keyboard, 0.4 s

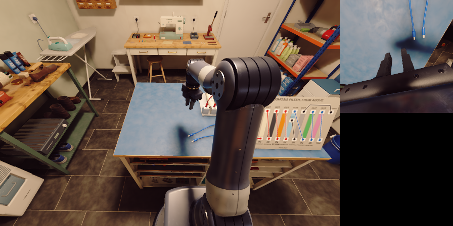R 108 505 519, -1 100 -1, 50 0 -87, 25. Base. Camera 692, 0 74 68, 100 0 0

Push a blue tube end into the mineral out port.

> d17 f48 s33 k6 e1 j14
